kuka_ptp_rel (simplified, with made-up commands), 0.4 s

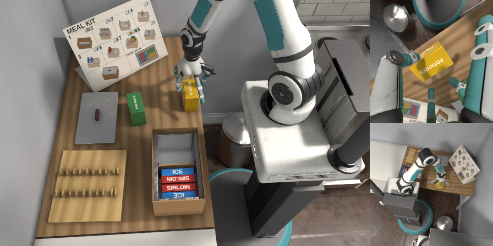R joints 51 33 127 1 20 -55, 315 -311 135, 0 0 -100, 100 6 0, 87, tips 0 -51 147, 113 -36 129, 30 42 147, -31 42 147, -112 -36 130. Torso joints 892. Base. Camera 421 544 1112, -6 -56 -83, -100 6 3

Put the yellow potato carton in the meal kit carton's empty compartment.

PTP_REL {A1 -0.18, A2 0.37, A3 0.13, A4 -0.01, A5 -0.50, A6 0.19}
GRIP(86.1)
SET_thumb({thumb_x 0.0, thumb_y 2.1, thumb_z 0.0})
SET_middle({middle_x -1.7, middle_y -1.2, middle_z 0.0})
SET_ring({ring_x 1.1, ring_y -1.6, ring_z 0.0})
